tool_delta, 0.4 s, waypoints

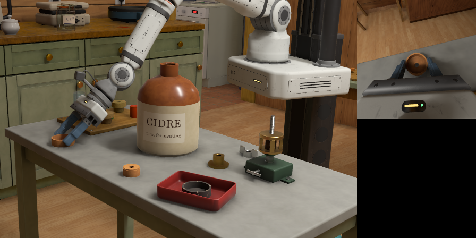R -293 434 1343, -64 66 -39, -53 -1 85, 57. Camera 455, 1 27 96, 100 -3 0

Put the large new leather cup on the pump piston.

R567448390506500495495
